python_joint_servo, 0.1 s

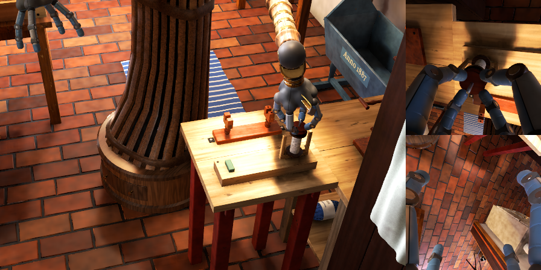R joints -16 9 -6 109 21 -103 -3, 570 44 329, 9 39 -92, 84 47 28, 195, tips 0 -110 179, 109 0 179, 0 109 179, -109 0 179. L joints -68 -38 101 75 24 -88 152, 260 842 181, -18 15 -97, 97 21 -15, 39, tips 0 30 177, 29 0 178, 0 -29 177, -29 0 177. Torso joints 697. Camera 1534 1362 1312, -61 -43 -67, -60 80 4
right.servo_j([-0.271, 0.150, -0.096, 1.895, 0.361, -1.791, -0.058])
right.gripper.move(0.195)
right.move_thumb(0.000, -0.110, 0.179)
right.move_index(0.109, 0.000, 0.179)
right.move_middle(0.000, 0.109, 0.179)
right.move_ring(-0.109, 0.000, 0.179)
left.servo_j([-1.182, -0.663, 1.763, 1.316, 0.419, -1.531, 2.657])
left.gripper.move(0.039)
left.move_thumb(0.000, 0.030, 0.177)
left.move_index(0.029, 0.000, 0.178)
left.move_middle(0.000, -0.029, 0.177)
left.move_ring(-0.029, 0.000, 0.177)
torso.move(0.697)

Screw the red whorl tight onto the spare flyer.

left.servo_j([-1.068, -0.688, 1.625, 1.398, 0.459, -1.434, 2.294])
left.gripper.move(0.025)
left.move_thumb(0.000, 0.019, 0.172)
left.move_index(0.011, 0.000, 0.168)
left.move_middle(0.000, -0.012, 0.169)
left.move_ring(-0.012, 0.000, 0.168)
